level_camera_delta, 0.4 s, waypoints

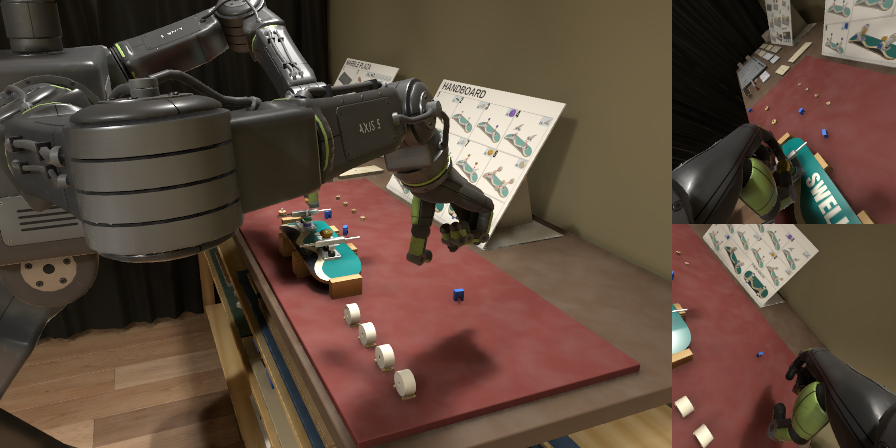R 129 294 635, -1 100 0, 77 0 64, 22, tips 17 21 107, 17 72 108, 7 43 74, -10 40 66, -22 39 60. L -51 329 941, 0 100 0, 23 0 -97, 6, tips 18 -32 106, 19 -61 109, 6 -45 63, -10 -43 56, -22 -42 51. Base. Camera 425, 0 36 93, 100 1 0

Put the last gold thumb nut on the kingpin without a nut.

R499499502500500500501t500500500i500500500m500500499r500500500l500500500 L500501502500500500494t500496498i500507497m500501500r500500500l501501501 B500500500
